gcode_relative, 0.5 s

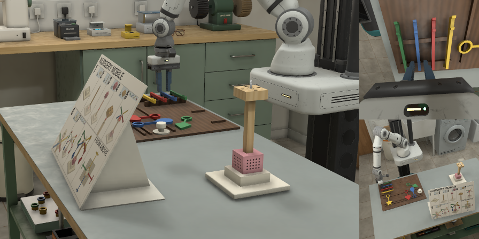R 368 -344 855, -1 0 -100, 100 -6 -1, 24. Base. Camera 1359 1547 1338, -47 -84 -27, -87 49 1

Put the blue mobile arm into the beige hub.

G91 G1 X0.1 Y-0.1 Z-12.7
